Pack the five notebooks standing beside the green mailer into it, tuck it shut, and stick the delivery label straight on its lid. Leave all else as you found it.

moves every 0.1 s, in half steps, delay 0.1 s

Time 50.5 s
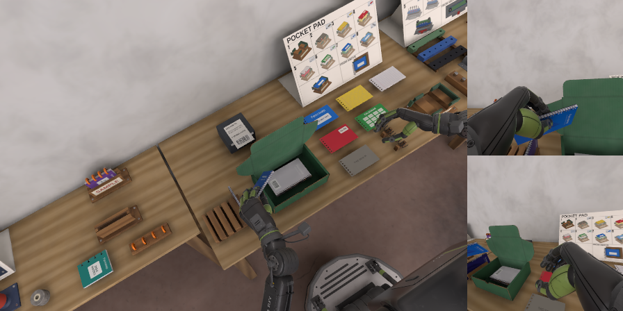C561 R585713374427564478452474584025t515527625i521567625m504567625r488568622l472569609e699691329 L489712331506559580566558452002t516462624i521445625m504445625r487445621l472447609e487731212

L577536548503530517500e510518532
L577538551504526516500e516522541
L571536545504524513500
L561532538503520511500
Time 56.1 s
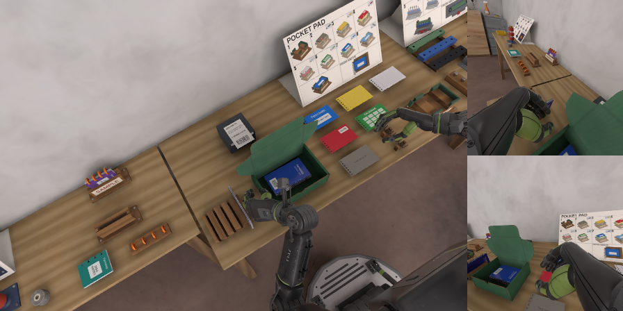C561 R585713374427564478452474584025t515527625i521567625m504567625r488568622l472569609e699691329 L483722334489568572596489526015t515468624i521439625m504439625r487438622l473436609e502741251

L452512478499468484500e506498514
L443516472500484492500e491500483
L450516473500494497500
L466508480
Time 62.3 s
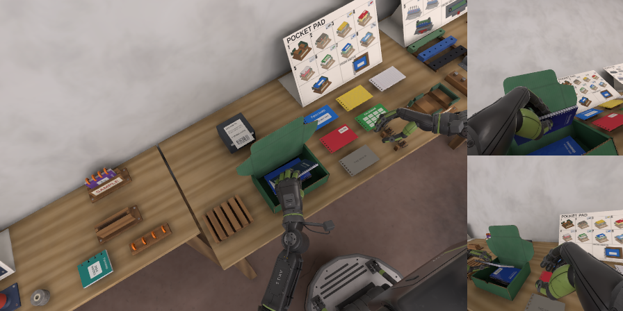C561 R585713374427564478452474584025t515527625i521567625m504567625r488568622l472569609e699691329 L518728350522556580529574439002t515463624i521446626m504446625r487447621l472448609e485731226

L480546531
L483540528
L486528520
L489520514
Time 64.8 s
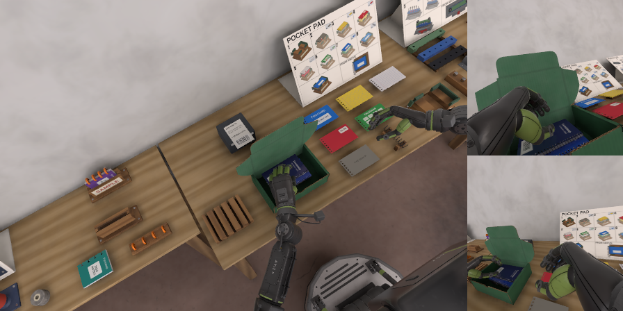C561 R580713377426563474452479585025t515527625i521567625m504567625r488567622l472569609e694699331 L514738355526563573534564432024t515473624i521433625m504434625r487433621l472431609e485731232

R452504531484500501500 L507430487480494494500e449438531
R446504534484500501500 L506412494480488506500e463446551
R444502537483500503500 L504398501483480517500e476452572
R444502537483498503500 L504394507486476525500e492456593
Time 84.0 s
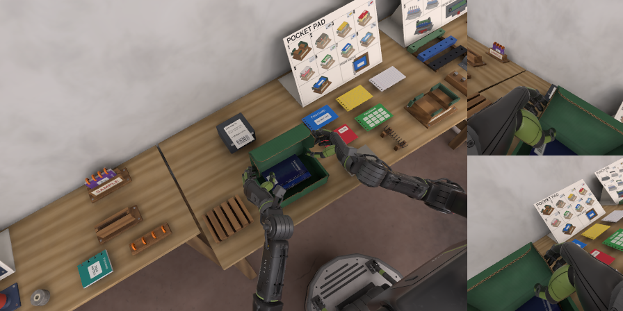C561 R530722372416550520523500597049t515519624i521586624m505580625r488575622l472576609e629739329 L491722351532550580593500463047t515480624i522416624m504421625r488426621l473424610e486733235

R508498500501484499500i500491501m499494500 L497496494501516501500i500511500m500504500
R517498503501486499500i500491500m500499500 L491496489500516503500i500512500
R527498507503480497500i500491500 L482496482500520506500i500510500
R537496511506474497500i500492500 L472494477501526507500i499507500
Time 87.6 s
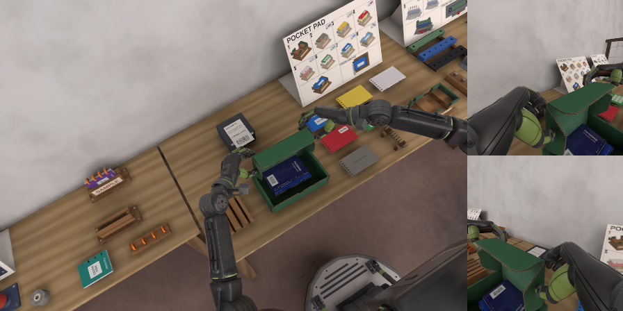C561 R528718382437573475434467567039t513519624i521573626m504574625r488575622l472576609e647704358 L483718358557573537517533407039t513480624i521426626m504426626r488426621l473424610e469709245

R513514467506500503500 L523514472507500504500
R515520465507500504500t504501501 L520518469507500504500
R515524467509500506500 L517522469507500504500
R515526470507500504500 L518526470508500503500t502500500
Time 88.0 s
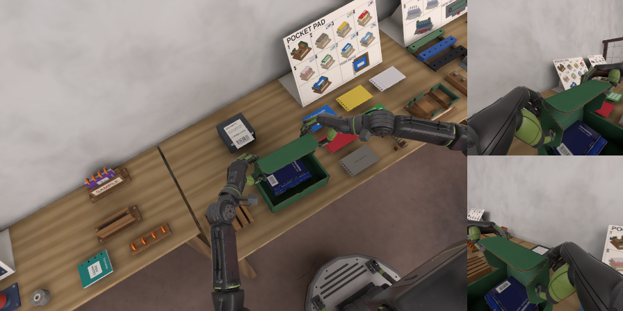C561 R529721376435573478435462566038t514520624i521573626m504574625r488575622l472576609e651708355 L487721353555573540516538409039t515480624i521425626m504426626r488426621l473424610e469710237

R514530472507500504500t503500500 L517530472508500503500
R514532475508500503500t502499500 L514532475507500504500i499502499
R513534476508500503500 L513534479507500504500
R513536479507500504500 L511536480507500504500i499503499
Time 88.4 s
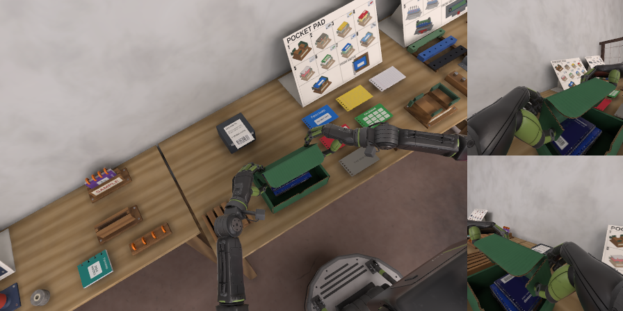C561 R532727370433572482436456563038t516521624i521574626m504574625r488575622l472576609e655714350 L490727347553572545515544412040t515480624i521425626m504426626r488426621l473424610e471714229

R508532483507500504500 L510532484507500504500
R506528489507500504500 L508528489504500504500
R503516492t501500500 L507518493m500501499
L503508497500500500500t501497500i500501500m500502499r500505500l500505500
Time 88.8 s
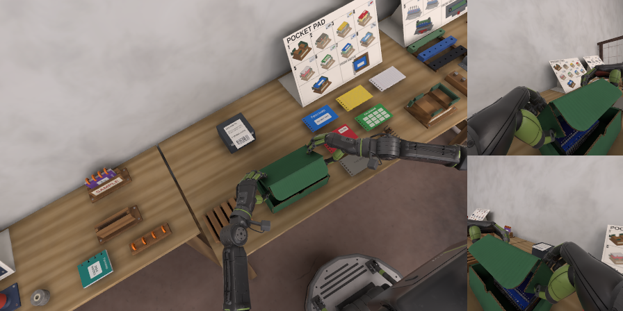C561 R534734367431571486438450560040t516519624i521574626m504574625r488575622l472576609e658720346 L492734344551571549514550414041t515481624i520426625m504425626r488426621l473424610e473718225

R501500499 Lt501492499i500503500m500504499
Rt501502500 Lt501488498i500504499m500505499
Lt501493499i500502500m500503500r500501500
Lt501495500i500502500m500503500r500501500l500501500
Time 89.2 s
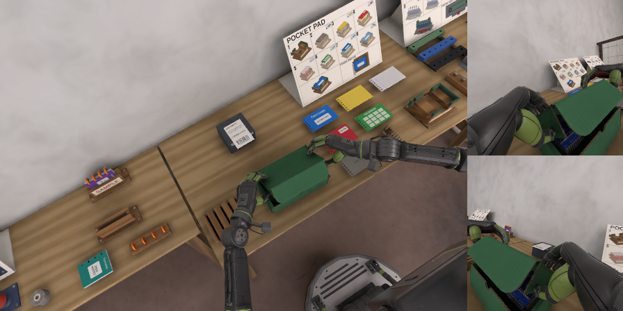C561 R534735366430570486438450560041t515518624i521574626m504574625r488575622l472576609e658720345 L492735344551570549514550415036t515477624i521427625m504425625r488428622l473428610e474718224

Rt501503500 L501498499500500500500
Rm499499500 Lt501497500i500503500m500504500l500502500
Lt501496499i500504500m500505499r500502500
Rt501503500 Ll500502500
Rt501504500 L501498499500500500500
Rm500498500 Lr500502500
hold
Rt502504499
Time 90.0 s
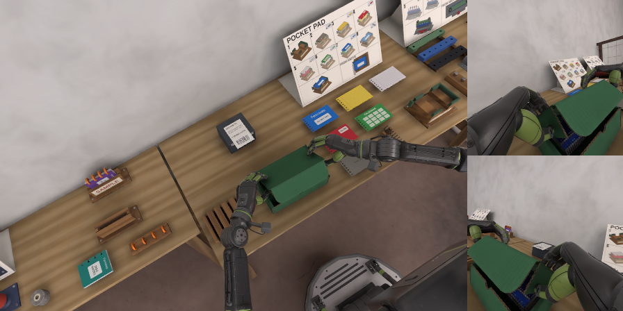C561 R534735366430570486438450560040t515519625i521574626m503574626r488575622l472576609e658720345 L492734344551570550513550415032t514474624i521428625m505426626r488431622l473431610e474718224

R503496500t502498499i499506499m500504499r500505500l500506500
R510486504t502488499i499515499m501511499r500513500l501511500 L501500499497504500500t501500500i500502499m500503499r500499500l499498500
R517472508499502499500t502486500i500513500m501514499 L501500499493508501500t501505501i500498500m499500500r500495500l499493500
R521454507494506494500t502487500m500509500 L501500499489512503500t501508501i500496500m499497500l500491500
R523438503489510492500t501491500 L500498497486514503500t501508501r500494500l500492500
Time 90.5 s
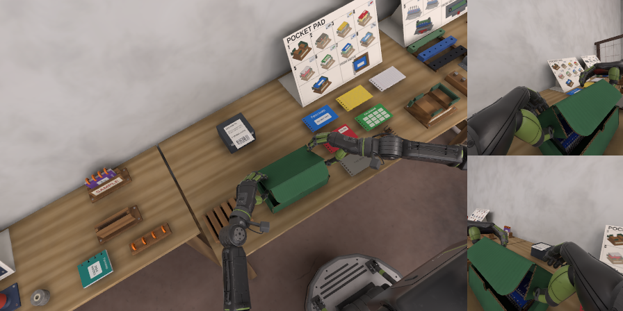C561 R536732368431571486438451561060t515510624i520586625m504584625r488585622l473586609e660718346 L492734344552572546510549413034t514475624i521427625m504426625r487430622l472429610e473718226

R514432491483514486500t499499500i500499500 L500496497487516501500t501507500i500497500r500493500
R500436480479518482500t498502500i500499500 L500496500489516503500t502505500r500494500
R483452472479520476500t499504500 L500498500492512503500
R470472468482518473500 L501498499493508501500t501500500i500501500r500500499
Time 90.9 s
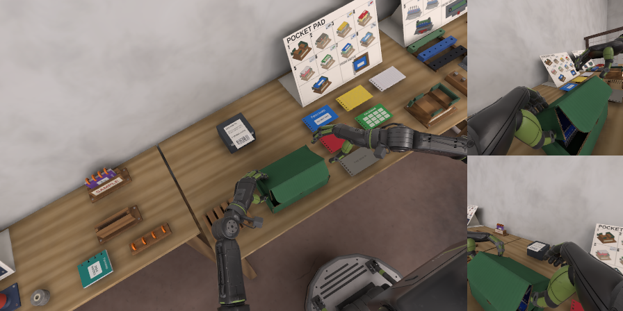C561 R539719366437576484440465572068t516504624i521587625m504587625r488587622l473587609e657714350 L491734343555576533499541409046t515484624i521423625m504422626r487423622l472421610e472716231

R462484465483514472500 L501498499t500498500r500501500
R459490465483512469500 Lm501502499
R459490465483512469500e397464522
R459492465483512469500e401460514 Li500502500m501503499
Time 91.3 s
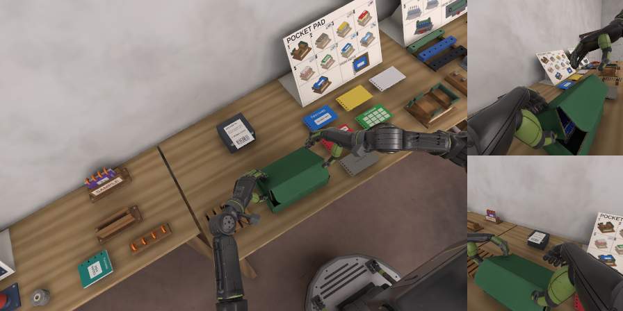C561 R531715359452585479444489582066t515506624i521587625m504587625r488587622l473587609e637711356 L491734343556578529495538408046t516483624i521423625m504422625r487423622l472421610e471715233

R465494468484512473500
R469496472487510476500 Lm500503500
R476506479491506483500 Li500502500m500503500
R482516484496504490500
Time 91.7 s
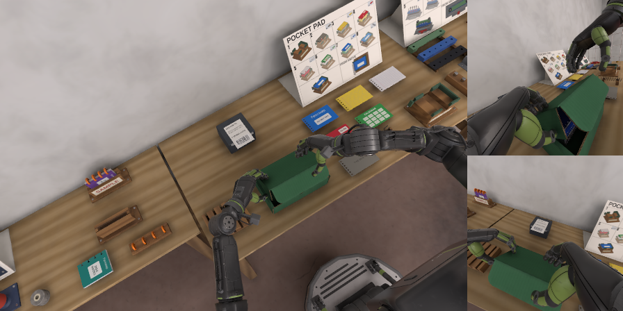C561 R523715351469591472452511587066t515506624i521587625m504587625r488587622l473587609e618703357 L491734343556578529496538408045t516483624i521423625m505422625r487423622l472421610e471715233

R484524490497504494500 Lm500504500
R487524493497502497500 Li500502500
R489528494 Li500502500
R491528494 L501498499m499504500
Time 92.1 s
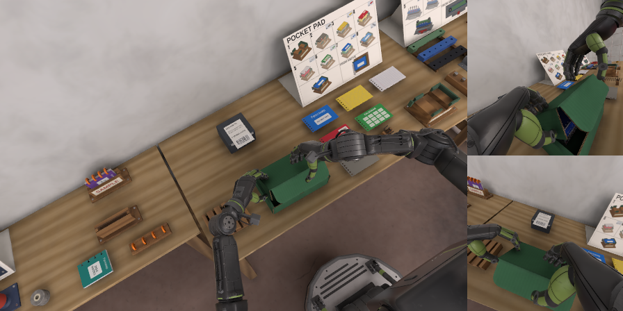C561 R519719349474592470455516588066t515507624i521587625m504587625r488587622l473587609e612704355 L491734343556578529496538408045t516483624i521423626m504423625r487423622l472421610e471715233

R493526496 L492492503
R493522496 L479484510
R497514497 L468478527494496497500
L462478544490492493500i500499500m500498500
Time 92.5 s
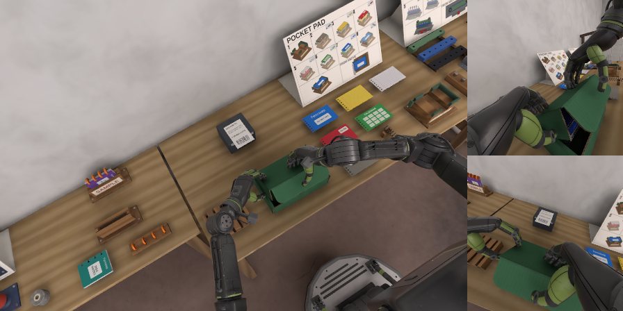C561 R517725348474592470455516588066t515507624i521587625m504587625r488588622l473587609e611707354 L489733344556578529495537407042t516483624i521425626m504426625r487423622l472421610e471714234

L470492555483488489500
Rr499498500 L483508562479484485500
L487512567476480482500
L489512568474480483500
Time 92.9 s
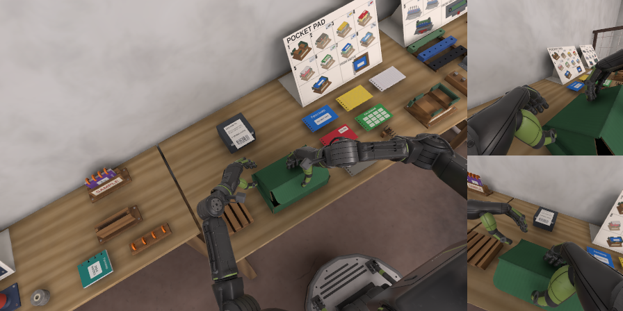C561 R516726348474592470455515588066t515507624i521587625m504587625r488588621l473587609e611707354 L482732356560576524506526404044t516483624i521424626m503424626r487423622l472421610e472711248

L490514566476482485500
L496518566476482485500
L519532564482486487500
L540546559489490494500
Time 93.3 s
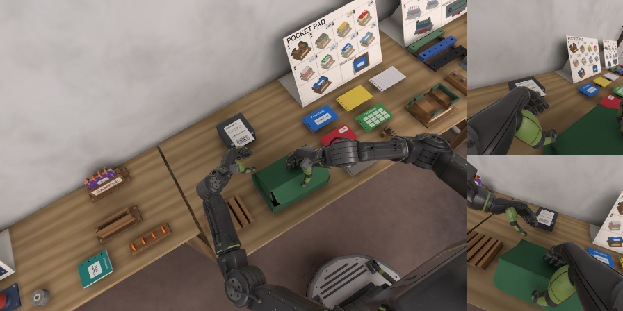C561 R516726348474592470455515588066t515507624i521587625m504587625r488588621l473587609e611707354 L480736371567572518522504403044t516483624i521424626m504424626r487423622l472421610e476707266

L548548545496494499500
Rr499498501 L545536528
L534528511
L524526501
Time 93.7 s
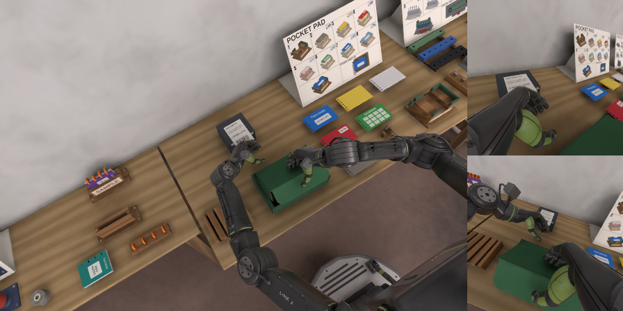C561 R516726348473592470455515588066t515507624i521587625m504587625r488589622l473587609e611707354 L488744381569570518527499404044t516483624i521424626m504424626r488425622l472421610e484708276

Rr499496500 L514516497
L511510491e496504493
L507504490
L503498494
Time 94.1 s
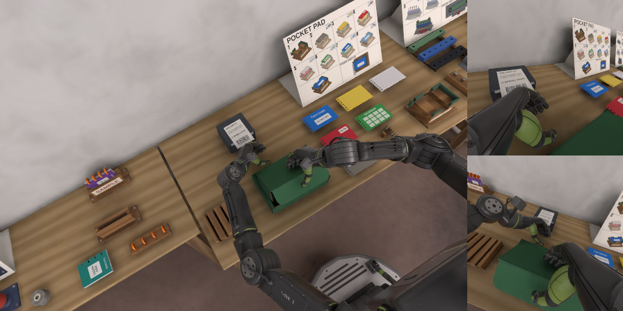C561 R516726348474592470455516588066t515507624i521587625m504587625r487587622l473587609e611707354 L492750381569570518527499404044t516483624i521424626m504424626r488423622l472421610e485711275

hold
Rr500497500
R504500499500500500500t500507500i500494500m500494500r500493500l500496500
R504502496507500504500t500512500i500488500m500488500r500488500l500495500 L506496494
R506506491516500510500t500502500i500497500m500496500r500494500l499497500 L507496490499500499500
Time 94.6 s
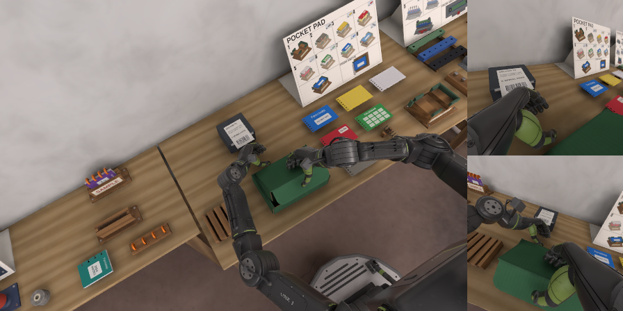C561 R516726348474592470454515588063t515508624i521586625m504586625r487587622l473586609e611707354 L492750381569570518527499404044t516483624i521424626m504424626r487423622l472421610e484711275

R504508490520500511500t500510500i500496500m500498500r500494500l499496500 L506496489
R504508490520500511500i500498500r500499500l500495500 L506496489499498501500
R503508494524500513500t500508500i500497500l500496500e517510500
R501510499527500513500t500507499i500497500m500497500r500499500l500496500 L503498497500500500500
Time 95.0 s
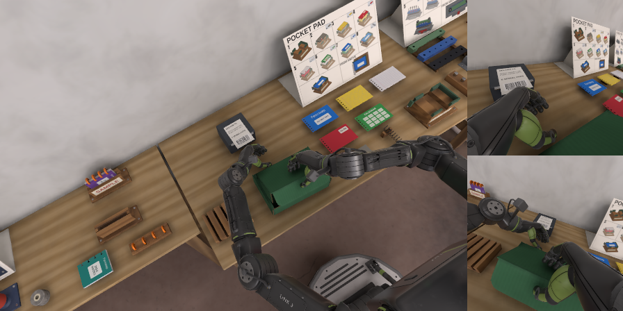C561 R517728347467593483453500589048t515516624i521578625m504580625r487580622l472580609e614710353 L493749379569570518527498404044t516483624i521424626m504424626r487423622l472421610e483712272

R500510503525500514500t500506499i500497500m500496500r500499500l500497500
R500510503523500514500l500497500
R500506503518500510500i500498500r500499500 Lt499500500
R500502503t499498500i500501500m500498500r500497500l500502500 Lt499501500
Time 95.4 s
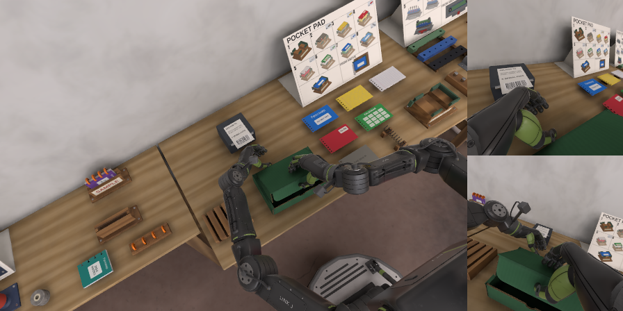C561 R516730347458591500454479586040t516521624i521575625m504577625r487579622l472576609e618713352 L493749378569570518527498404043t516482624i521424626m504424626r487423622l472421610e483712272

Rt499497501i500501500
R501498499500500500500
Rt499499501
Rt499501500 Lt500501500
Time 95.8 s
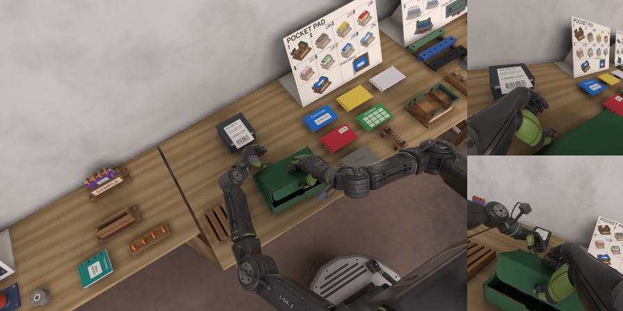C561 R516730347456590503454475585043t516517625i521575625m504575625r487576622l472577609e618714352 L493750378569570518527498404043t515482624i521424626m504424626r487423622l472421610e483712272

Rt499502500
Rt499503500
hold
R504500499506502503500t499504499
R506502497513506507500 Lt500502501
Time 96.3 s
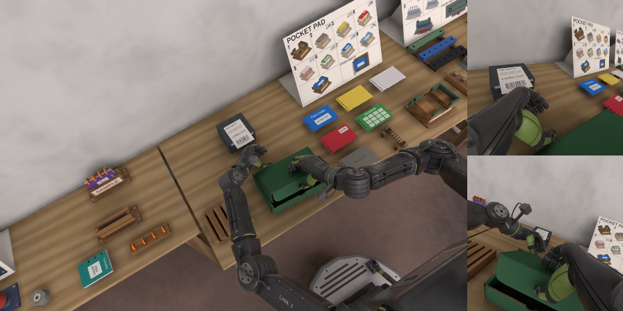C561 R516730347456590503454475585044t515516625i521575625m504575625r487576622l472577609e618714352 L493750378569570518527498404043t515482624i521424626m504424626r487423622l472421610e483712272

R504504499514506508500t499504499
R501504501514502508500
R501504501511500506500
R503506500508500503500
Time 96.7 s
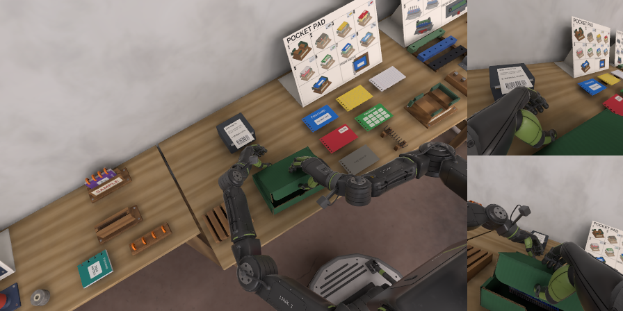C561 R516730347451587512458465584042t515519624i521575625m504575625r487576622l472577609e619716351 L493750378569570518527498404044t515483625i521424626m504424626r487423622l472421610e483712272

R504508496508500503500t498502500 Lt500501499
R506512494511500506500
R507516493513502507500
R506518491516502507500
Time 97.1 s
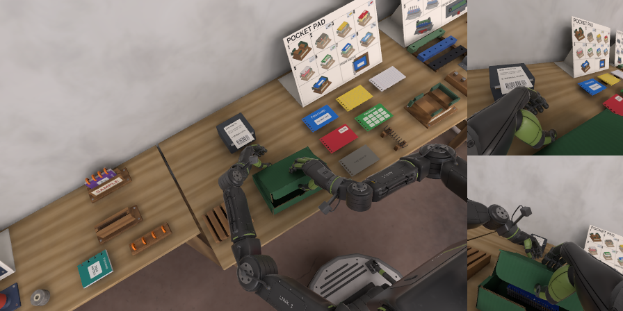C561 R517732347449584518459458581041t515519624i521575625m504575625r487576622l472577609e620718350 L493750378569570518527498404043t515483624i521424626m504424626r487423622l472421610e483712272

R506520491517500508500r500499499
R506522491517500508500r500498499e513512493
R506518491513500507500e508510494
R506514494510500504500m501500500
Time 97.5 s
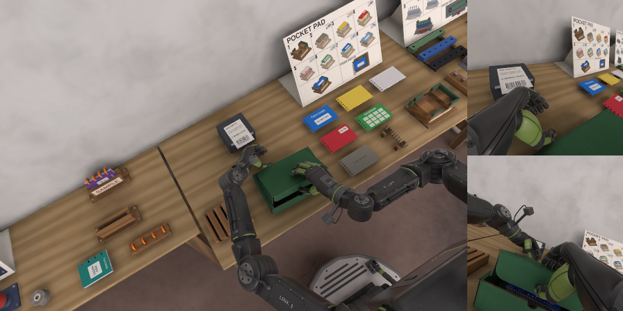C561 R517735345444578528463446575041t515519624i521575625m504575625r487576621l472577609e622722347 L493750378569570518527498404043t515482624i521424626m504424626r487423622l472421610e483712272

R504510496506500503500 Lt500502500
hold
Rr500497500
Rm500499501
